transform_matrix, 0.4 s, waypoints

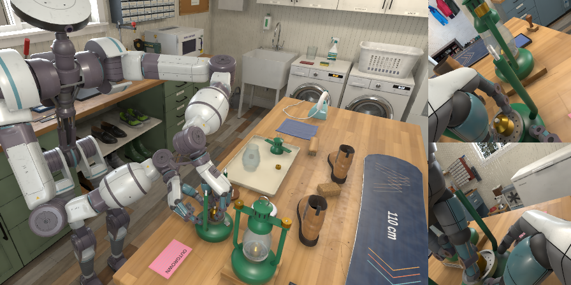R 698 99 54, 81 31 -49, 36 -93 0, 32, tips 27 22 153, 25 95 155, 9 54 91. L 739 120 90, 0 1 -100, -98 -21 0, 5, tips 1 -41 153, 43 -77 154, 9 -55 87. Base. Camera 1193 -442 772, -56 66 -50, 75 66 4
right matrix: 0.455 0.362 0.814 0.698 0.179 -0.932 0.314 0.099 0.872 0.002 -0.489 0.054; gripper: 0.032; thumb: 0.027 0.022 0.153; index: 0.025 0.095 0.155; middle: 0.009 0.054 0.091
left matrix: 0.215 -0.977 0.002 0.739 -0.977 -0.215 0.005 0.120 -0.005 -0.003 -1.000 0.090; gripper: 0.005; thumb: 0.001 -0.041 0.153; index: 0.043 -0.077 0.154; middle: 0.009 -0.055 0.087
base: 0.000 0.000 0.000

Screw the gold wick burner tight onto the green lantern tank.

right matrix: 0.479 0.362 0.799 0.699 0.176 -0.932 0.317 0.100 0.860 -0.011 -0.511 0.041; gripper: 0.033; thumb: 0.021 0.022 0.153; index: 0.022 0.095 0.155; middle: 0.009 0.054 0.090
left matrix: 0.214 -0.977 0.001 0.740 -0.977 -0.214 0.004 0.121 -0.004 -0.002 -1.000 0.088; gripper: 0.018; thumb: 0.022 -0.034 0.152; index: 0.023 -0.084 0.154; middle: 0.009 -0.055 0.086
